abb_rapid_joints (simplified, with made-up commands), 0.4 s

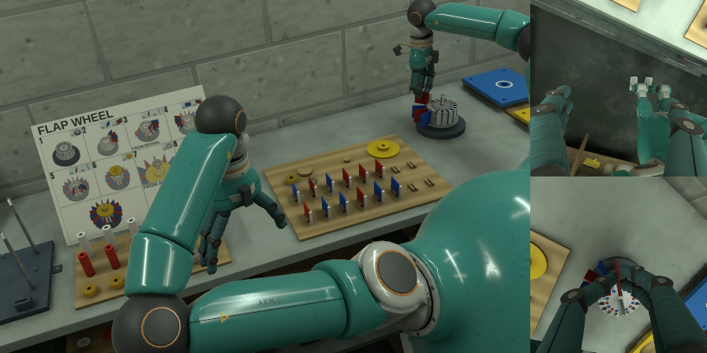R joints 130 81 -97 68 -77 93 -92, 593 -449 103, 3 -9 -100, 26 -96 10, 0, tips 0 -8 145, 12 6 146, -12 7 146. L joints 149 109 -79 128 -51 111 -32, 311 319 208, 0 0 -100, 0 -100 0, 126, tips 0 75 145, 12 -74 147, -12 -74 147. Torso joints 366. Base. Camera -270 594 777, 71 -41 -57, -57 -81 -13
T_ROB_R: MoveAbsJ [130.0,81.5,-97.0,68.5,-77.2,92.6,-92.4], v10, fine, tool0;
T_ROB_R: g_MoveTo 0.0;
T_ROB_R: Set_thumb [0.0,-8.2,144.9];
T_ROB_R: Set_index [11.5,6.3,146.4];
T_ROB_R: Set_middle [-11.5,7.5,146.2];
T_ROB_L: MoveAbsJ [149.4,108.8,-78.6,127.5,-50.7,111.3,-32.4], v10, fine, tool0;
T_ROB_L: g_MoveTo 126.1;
T_ROB_L: Set_thumb [0.0,75.1,145.4];
T_ROB_L: Set_index [11.5,-74.1,146.5];
T_ROB_L: Set_middle [-11.5,-74.1,146.5];
Set_torso [366.3];
Set_base [0.0,0.0,0.0];

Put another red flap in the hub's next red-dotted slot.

T_ROB_R: MoveAbsJ [128.4,81.9,-97.0,69.7,-77.4,90.8,-91.8], v40, fine, tool0;
T_ROB_R: Set_thumb [0.0,0.8,140.5];
T_ROB_R: Set_index [11.5,-1.7,142.8];
T_ROB_R: Set_middle [-11.5,-0.1,143.3];
Set_base [0.2,0.1,0.0];
